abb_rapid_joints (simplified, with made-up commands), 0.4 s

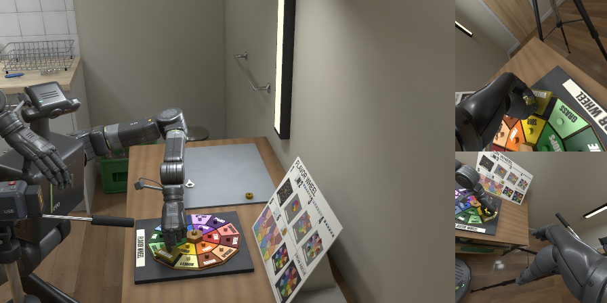R joints 165 64 -81 114 119 -115 58, 267 -275 393, -1 1 -100, 100 0 -1, 96, tips 15 -12 123, 21 106 124, 4 106 125, -13 107 122, -28 104 102. L joints 113 23 -102 98 100 -45 3, 488 -49 70, 0 0 -100, -34 94 0, 2, tips 16 -34 124, 17 -57 126, 7 -45 62, -10 -43 56, -22 -42 51. Torso joints 184. Base. Camera 1021 -1233 997, -25 87 -43, 96 28 -1
T_ROB_R: MoveAbsJ [164.8,63.9,-80.7,114.4,118.7,-115.4,58.4], v10, fine, tool0;
T_ROB_R: g_MoveTo 96.0;
T_ROB_R: Set_thumb [15.0,-12.0,123.1];
T_ROB_R: Set_index [21.1,105.7,124.2];
T_ROB_R: Set_middle [4.0,106.3,125.3];
T_ROB_R: Set_ring [-12.5,106.7,121.6];
T_ROB_R: Set_little [-28.2,104.4,102.2];
T_ROB_L: MoveAbsJ [112.8,23.3,-102.0,97.8,99.9,-45.1,2.8], v10, fine, tool0;
T_ROB_L: g_MoveTo 1.7;
T_ROB_L: Set_thumb [15.6,-34.4,124.1];
T_ROB_L: Set_index [17.0,-56.9,125.8];
T_ROB_L: Set_middle [6.8,-45.3,62.3];
T_ROB_L: Set_ring [-10.3,-42.6,55.6];
T_ROB_L: Set_little [-22.4,-41.8,50.8];
Set_torso [184.5];
Set_base [0.0,0.0,0.0];

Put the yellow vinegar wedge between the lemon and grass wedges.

T_ROB_R: MoveAbsJ [164.9,63.9,-80.7,114.4,118.7,-115.4,58.4], v10, fine, tool0;
T_ROB_R: Set_thumb [14.9,-12.0,123.1];
T_ROB_L: MoveAbsJ [112.7,23.6,-102.0,98.0,99.9,-45.1,2.7], v10, fine, tool0;
T_ROB_L: g_MoveTo 0.0;
T_ROB_L: Set_thumb [17.2,-45.4,121.0];
T_ROB_L: Set_index [17.9,-46.0,121.4];
T_ROB_L: Set_middle [6.8,-45.3,62.2];
T_ROB_L: Set_ring [-10.4,-42.8,55.3];
T_ROB_L: Set_little [-22.1,-41.7,50.8];
